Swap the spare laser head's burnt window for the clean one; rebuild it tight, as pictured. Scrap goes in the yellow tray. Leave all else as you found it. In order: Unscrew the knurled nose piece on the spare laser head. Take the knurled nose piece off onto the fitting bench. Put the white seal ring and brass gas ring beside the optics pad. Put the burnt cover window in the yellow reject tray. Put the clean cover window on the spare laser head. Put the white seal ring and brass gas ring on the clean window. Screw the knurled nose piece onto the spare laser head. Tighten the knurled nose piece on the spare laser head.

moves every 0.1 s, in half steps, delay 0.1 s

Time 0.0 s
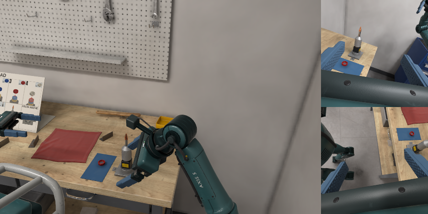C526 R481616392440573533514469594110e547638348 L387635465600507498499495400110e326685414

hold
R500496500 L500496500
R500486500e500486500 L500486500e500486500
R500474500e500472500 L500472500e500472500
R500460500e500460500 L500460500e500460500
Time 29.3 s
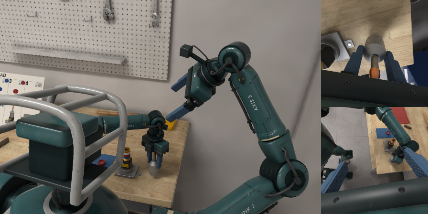C526 R510579415440573533514469594110e576602371 L501684473499600500573500431041e431627446

L501520498
L501512498
L500504500
hold
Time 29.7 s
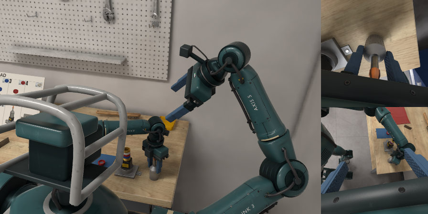C526 R510579415440573533514469594110e576602371 L502689473499600500570501428041e431629447

hold
L500502500500500500510
L500502500500502500509
hold
hold
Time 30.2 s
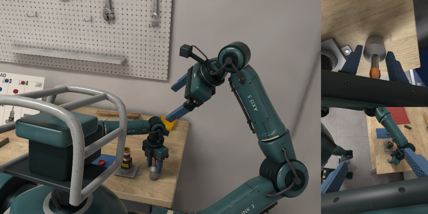C526 R510579415440573533514469594110e576602371 L502689473499600500570501428050e431630447

L500494500500498500510
L500484500
L500466500501500498500
L500446500503498497500
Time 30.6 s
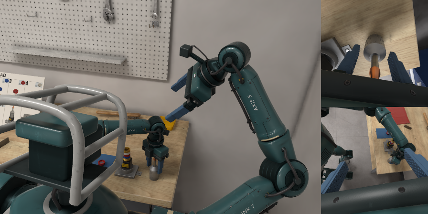C526 R510579415440573533514469594110e576602371 L502688473499600500570501429060e431629446

L494428504507496494500
L486414507511492490500
L469414510515488487488
L450420515517486486500
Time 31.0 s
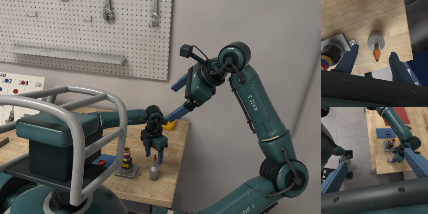C526 R510579415440573533514469594110e576602371 L500674473504600505572501431060e426621447

L432442520518484484500e399458510
L418468523518484484500
L413494523517486486500
L416510522514490489500
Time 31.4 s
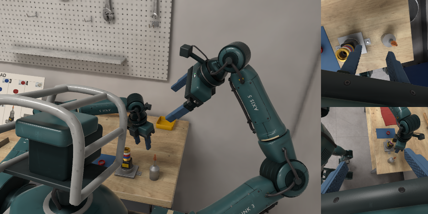C526 R510579415440573533514469594110e576602371 L487661478514597520579501439048e406613450

L434516516510492491500
L458516512
L478510505503498499500
hold
